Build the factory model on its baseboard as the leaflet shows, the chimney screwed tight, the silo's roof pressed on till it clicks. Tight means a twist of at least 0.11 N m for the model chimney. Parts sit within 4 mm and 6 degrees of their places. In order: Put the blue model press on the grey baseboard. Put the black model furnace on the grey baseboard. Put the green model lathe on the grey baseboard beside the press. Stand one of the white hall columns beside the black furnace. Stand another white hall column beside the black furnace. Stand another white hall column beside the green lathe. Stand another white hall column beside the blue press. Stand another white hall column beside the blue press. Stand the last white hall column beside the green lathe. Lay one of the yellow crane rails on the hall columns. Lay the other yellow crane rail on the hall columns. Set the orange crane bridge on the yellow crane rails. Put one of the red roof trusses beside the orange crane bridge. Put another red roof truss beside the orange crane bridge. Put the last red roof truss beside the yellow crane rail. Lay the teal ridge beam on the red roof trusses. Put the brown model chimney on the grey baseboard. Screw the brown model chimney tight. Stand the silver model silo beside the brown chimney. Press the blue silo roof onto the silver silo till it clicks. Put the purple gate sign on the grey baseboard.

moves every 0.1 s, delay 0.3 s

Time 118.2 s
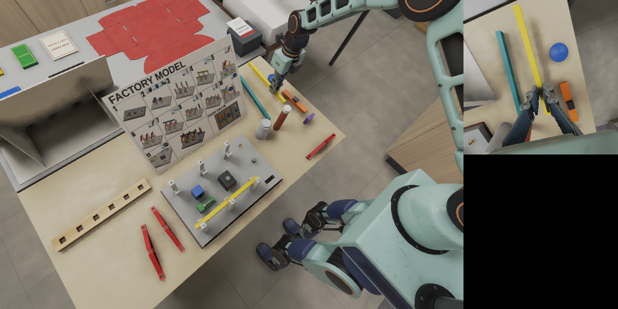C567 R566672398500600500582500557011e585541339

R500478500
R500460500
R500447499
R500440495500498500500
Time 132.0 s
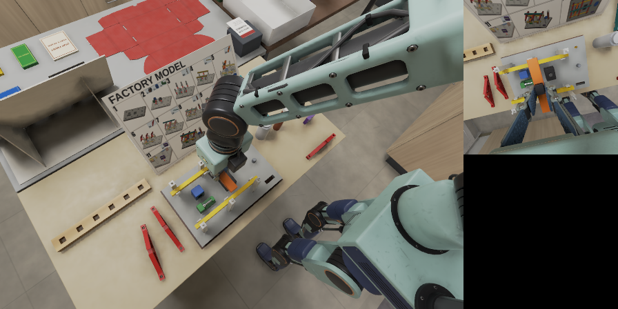C567 R508637294501600500577499564021e570506278

R495527496
R500514501
hold
hold
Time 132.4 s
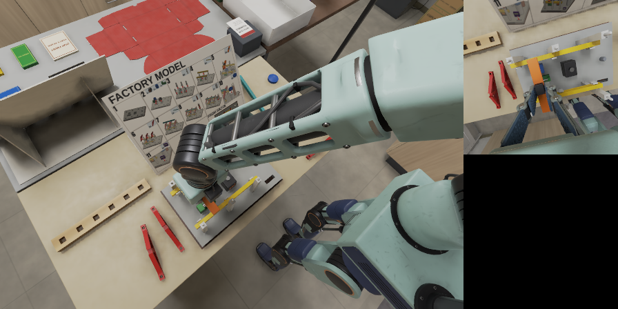C567 R499650284501600500577499564021e558515274

hold
R501500500
hold
R500500500
hold
R500500500499501499500
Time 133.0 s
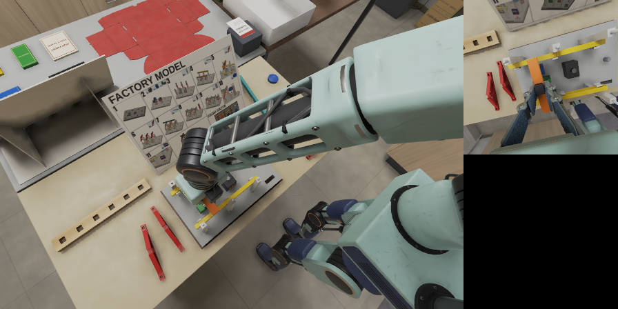C567 R499652284500600500577500564021e557516274

R501503502497501498500
R501505503495500497500
R501505502
R501505501
R500504500
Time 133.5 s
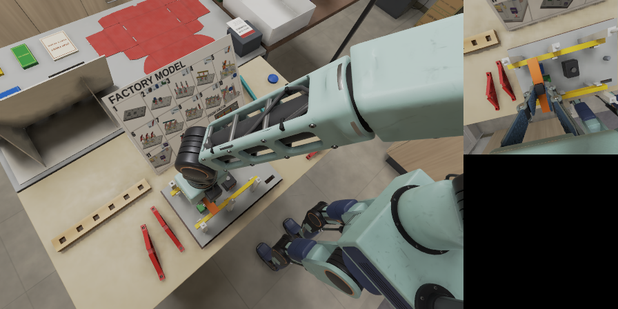C567 R500652285501600498577500563021e556517276

hold
R498501503
R497501504
R498502503502500502500
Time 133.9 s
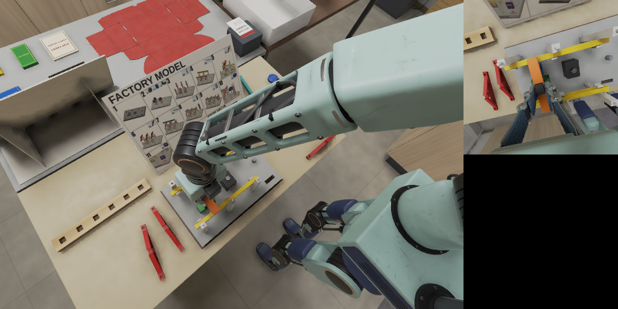C567 R500655285503600495577501564021e555519278

R500503500504500503500
R502502497504500503500
R503500496
R502499497500500500500
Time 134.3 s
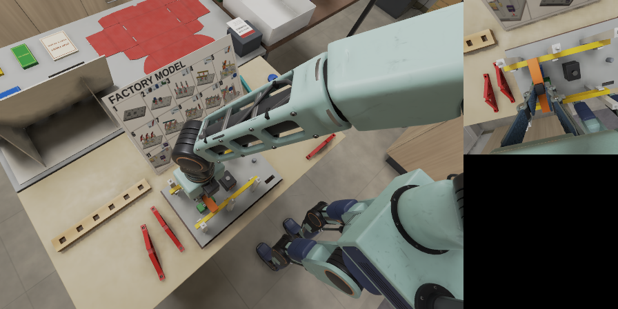C567 R499655287502600496577501564021e554520278

R502500497
hold
hold
R499500501
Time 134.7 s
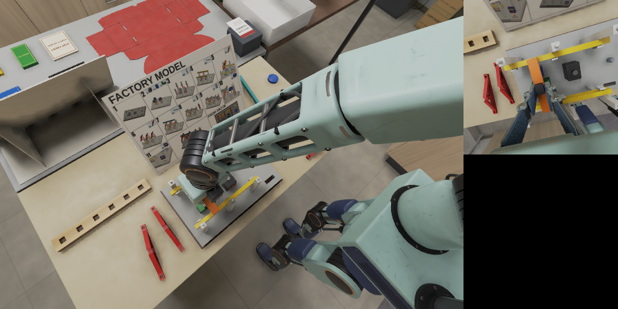C567 R500656285499600499577501564021e555518275

R498501503
R499502502
R500503501
R500503500
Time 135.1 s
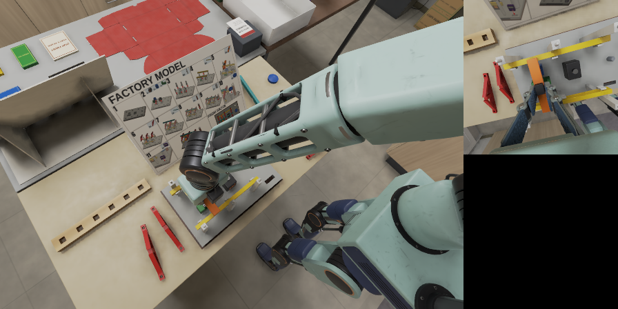C567 R500656285500600499577501564021e555519275

hold
hold
hold
hold
